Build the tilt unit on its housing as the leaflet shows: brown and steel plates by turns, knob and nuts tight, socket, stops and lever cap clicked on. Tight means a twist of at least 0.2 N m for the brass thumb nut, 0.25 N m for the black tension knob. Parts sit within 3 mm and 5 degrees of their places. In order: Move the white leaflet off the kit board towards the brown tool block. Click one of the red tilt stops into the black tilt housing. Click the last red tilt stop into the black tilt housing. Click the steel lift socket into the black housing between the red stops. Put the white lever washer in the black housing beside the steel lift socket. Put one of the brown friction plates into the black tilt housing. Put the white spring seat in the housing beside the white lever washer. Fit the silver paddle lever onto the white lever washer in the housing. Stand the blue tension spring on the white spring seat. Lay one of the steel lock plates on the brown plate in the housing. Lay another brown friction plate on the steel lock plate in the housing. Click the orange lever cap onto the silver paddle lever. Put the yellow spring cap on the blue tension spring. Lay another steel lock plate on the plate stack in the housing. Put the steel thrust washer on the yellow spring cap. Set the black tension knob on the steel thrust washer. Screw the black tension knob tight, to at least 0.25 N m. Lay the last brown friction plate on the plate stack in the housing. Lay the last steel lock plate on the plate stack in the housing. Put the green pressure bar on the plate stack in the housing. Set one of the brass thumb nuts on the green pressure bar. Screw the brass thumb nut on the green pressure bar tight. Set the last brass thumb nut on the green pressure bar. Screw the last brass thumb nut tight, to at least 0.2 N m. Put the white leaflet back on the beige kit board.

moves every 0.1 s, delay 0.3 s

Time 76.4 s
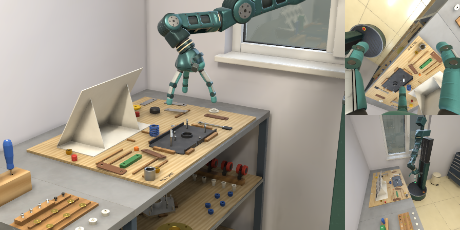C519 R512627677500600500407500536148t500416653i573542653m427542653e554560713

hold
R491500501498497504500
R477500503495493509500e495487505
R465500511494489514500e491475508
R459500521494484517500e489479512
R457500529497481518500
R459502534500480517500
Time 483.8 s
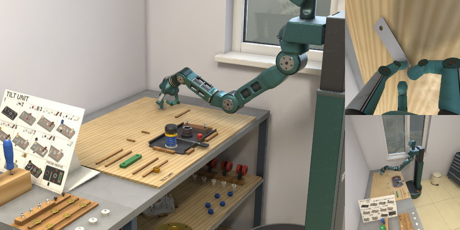C519 R485702884466591524547539421010t500502651i517510613m483510613e565678821

R521501485495500493500
R522501485496500494500
R522502485497500496500
R522502484
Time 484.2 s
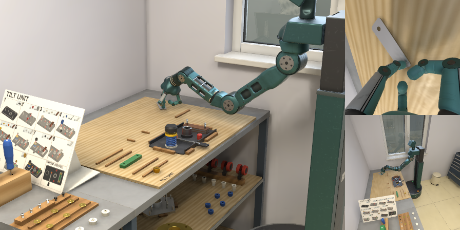C519 R490702880471593521549534420009t500500653i517510613m483510613e567680820

R522502484
R520502486t500502498
R512502492
R503502498
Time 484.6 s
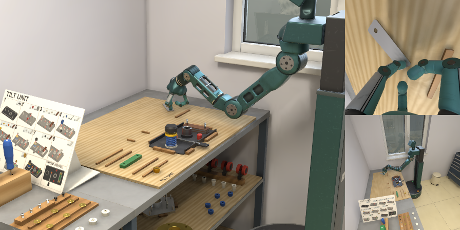C519 R500702873474595519550529419009t500500653i517510613m483510613e572686817

hold
hold
Rt500501500
hold
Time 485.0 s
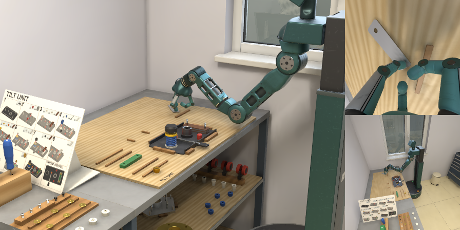C519 R503702871475595518550529419010t500501652i517510613m483510613e574688816

R499499500
R499489500
R499477500t500501500
R500469500t500500501
R500471500t500499501
R500481501
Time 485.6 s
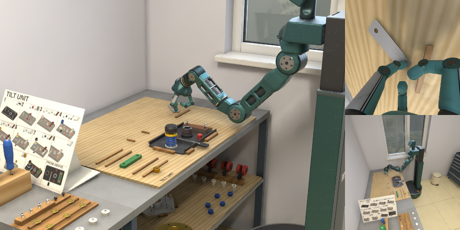C519 R503700871475595518550528418010t500501652i517510613m483510613e572686817

Rt500499500
hold
hold
Rt500496502i501501504m499500504
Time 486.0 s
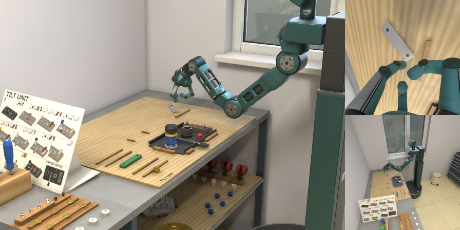C519 R503690871475595518550529419010t500501653i517510613m483510613e569682819

Rt500475507i509505521m492505521
Rt500448507i530517537m471517537
Rt500431499i544525533m456525533
Rt500443493i545526516m455526516
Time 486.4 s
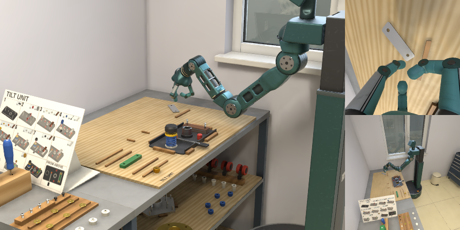C519 R503690871475595518550529419018t500492656i519511621m481511621e569682819

hold
Ri513508498m487507498
hold
Rt500499499
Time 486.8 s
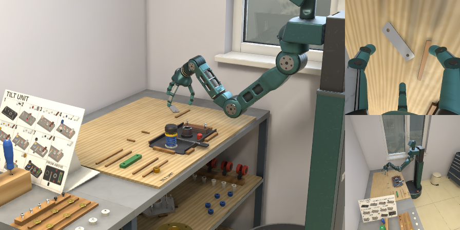C519 R503690871475595518550529419143t500419654i569540653m431540654e569682819

R498500506499503499500t500508499i495497500m505497500
R494500517498508496500t500513499i490494500m510494500
R491501527497512494500t500512500i489494500m510494500
R489502532497514493500t500508500i490494500m509495500
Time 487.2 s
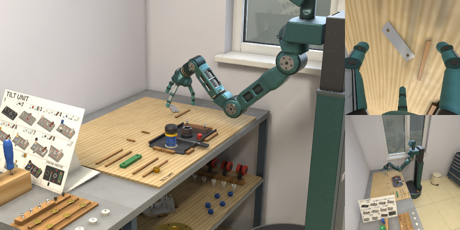C519 R502690873477596518548527417142t500422653i569540653m431540653e568682819

R490504532497514494500t500505500i490494500m510494500
R492504530498513494500t500504500i490494500m510494500
R494507525499511495500t500505500i490494500m510494500
R495511521499509496500t500507500i490494500m510494500
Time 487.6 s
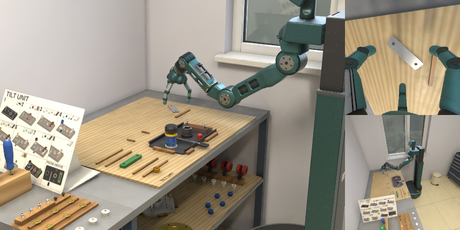C519 R499691884488598516535519408117t500432653i557533653m442533653e560669826

R497511514499506498500t500508500i490494500m510494500
R499505507t500508500i490494499m510494500
R500501501t500509500i490494494m510494494
R500500499501500500500t500509500i490494489m510494489
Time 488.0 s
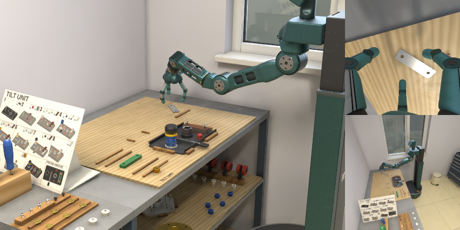C519 R497695893497599515524515404092t500440653i545526652m455526653e556657831

Rt500509500i490494486m510494486
Rt500511494i496498493m504498493
Rt500512489i497498495m503498494
Rt500511487m502499497
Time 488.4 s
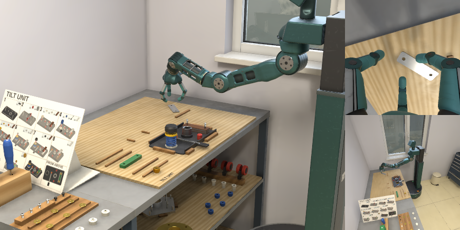C519 R497696893497599515523516404063t500452653i531518642m469518642e556657831

Rt500509494i497498498m503498498
Rt500508501i491495495m509495495
Rt500497503i501500500m500500499
Rt500499497m498501501
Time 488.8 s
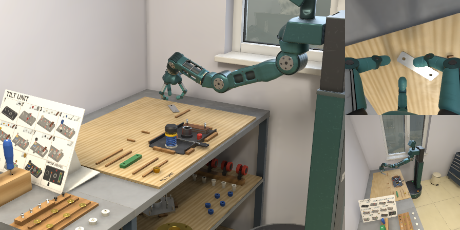C519 R497696893497599515523516404048t500467640i527516637m472516637e556657831

Rt500499495
Rm498501501
R500503500t500501497
R500512501t500500499
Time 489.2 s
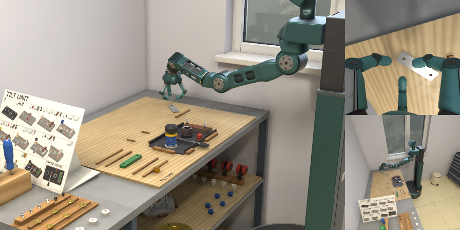C519 R497696893497599515523516404046t500468639i527516636m474515636e556657831

R500520501
R500522501
R500519500
R500514500
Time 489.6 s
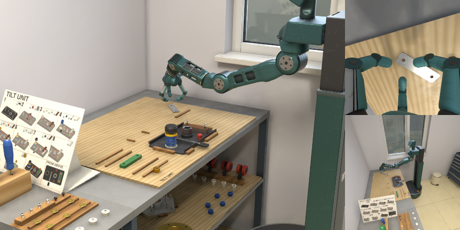C519 R497701893497599515523516404047t500468637i528516637m473516636e556658830

R500508500
hold
R500501500
hold
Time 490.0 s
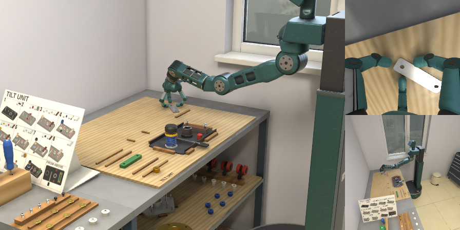C519 R497706894497599515523516404047t500468637i528516636m473516636e557659830

hold
Rt500504499i496498500m504498500
Rt500509500
Rt500509500i496498500m504498500
Rt500504500i496498500m504498500
Rt500502500i496498500m499500500
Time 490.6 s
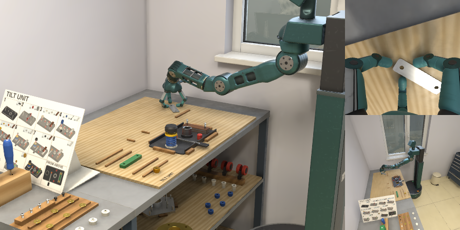C519 R497706893497599515523516404040t500472636i525515636m475514636e557659830

Rt500498499i498499499m502499499
Rt500503497i492495495m508495495
Rt500508494i486492490m515491490
Rt500513492i480488486m521488486
Rt500509495
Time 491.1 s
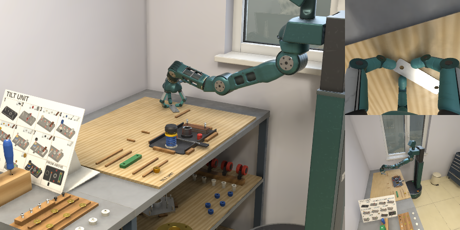C519 R497706893497599515523516404035t500477635i523513636m476514636e557659830

Rt500503499i481489487m520489487
Rt500498503i483490489m518490489
Rt500496503i484491490m516491490
Rt500496502i486492491m515492491
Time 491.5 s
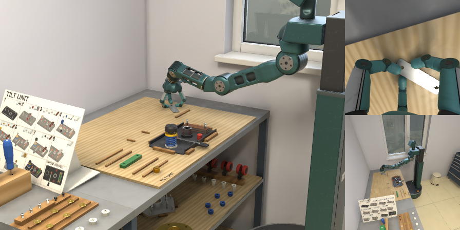C519 R497706893497599515523516404028t500488630i523513636m476514636e557659830

Rt500496502i488493493m513492493
Rm512493493
Ri489493493
Ri488493493
Rt500500499m513492493
R500499500t500501499i487493492m514492492
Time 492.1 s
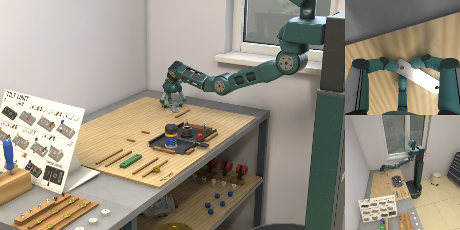C519 R497706893497599515523516404031t500483632i523513636m476514636e557659830

R500493500e500492500
R500484500i486492491e500483500
R500477500e500477500
R500478499e500478500
R500484500i487492492e500483500
R500492500
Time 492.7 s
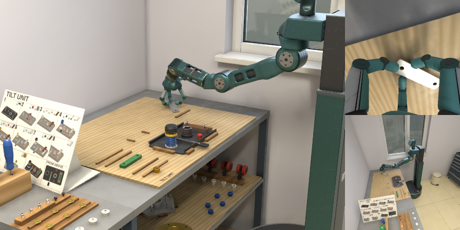C519 R497701894497599515523516404031t500483632i523513636m476514636e557654830

hold
hold
hold
hold
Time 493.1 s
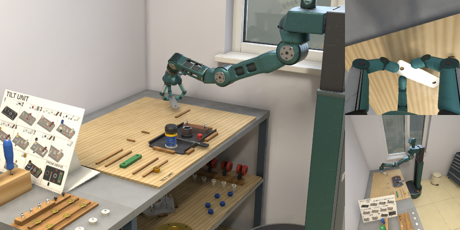C519 R497697893497599516523516404031t500484632i523513636m476514636e557650830

R499490489499498500500
R497481476498495500500
R496480461498492499500
R497484451498490498500
R498488445497488498500
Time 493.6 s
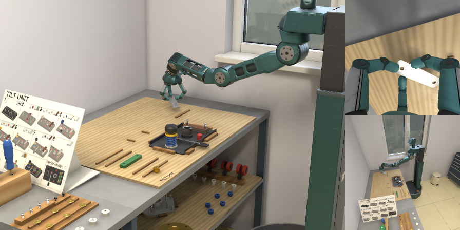C519 R497694891496599515525515404031t500484632i523513636m476514636e557652828

R500491445496488498500
R502493445496488498500
R504495445497487498500
R507496445497487498500
